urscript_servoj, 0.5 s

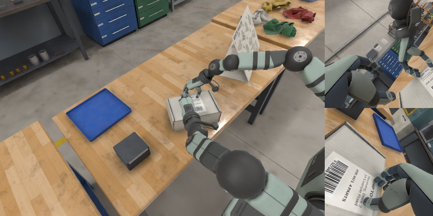R joints 117 14 46 63 28 -24 -57, 668 -85 97, 0 -1 -100, 81 58 0, 37, tips 13 15 105, 17 64 105, 3 65 106, -11 64 102. L joints 136 17 18 106 -30 27 -49, 615 41 183, 55 -41 -73, -59 43 -69, 45, tips 12 -11 105, 20 -68 106, 5 -68 106, -9 -34 56. Torso joints 616. Base. Camera 288 486 814, 47 -44 -76, -74 -67 -7
servoj([2.0401, 0.2357, 0.8073, 1.0997, 0.4916, -0.4225, -0.9891]) # right
rq_move(139) # right
set_thumb([0.013, 0.015, 0.105]) # right
set_index([0.017, 0.064, 0.105]) # right
set_middle([0.003, 0.065, 0.106]) # right
set_ring([-0.011, 0.064, 0.102]) # right
servoj([2.3714, 0.3039, 0.3081, 1.8418, -0.5308, 0.4800, -0.8488]) # left
rq_move(114) # left
set_thumb([0.012, -0.011, 0.105]) # left
set_index([0.020, -0.068, 0.106]) # left
set_middle([0.005, -0.068, 0.106]) # left
set_ring([-0.009, -0.034, 0.056]) # left
set_torso([0.616])
set_base([0.000, 0.000, 0.0000])

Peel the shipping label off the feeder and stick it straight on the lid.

servoj([2.0974, 0.2616, 0.8809, 1.2327, 0.5846, -0.3429, -0.9421]) # right
rq_move(141) # right
servoj([2.7621, 0.3983, 0.1041, 2.0423, -0.3238, 0.1156, -0.7154]) # left
rq_move(0) # left
set_thumb([0.012, 0.010, 0.103]) # left
set_index([0.020, -0.089, 0.104]) # left
set_middle([0.005, -0.090, 0.105]) # left
set_torso([0.617])
set_base([0.000, 0.000, -0.0001])
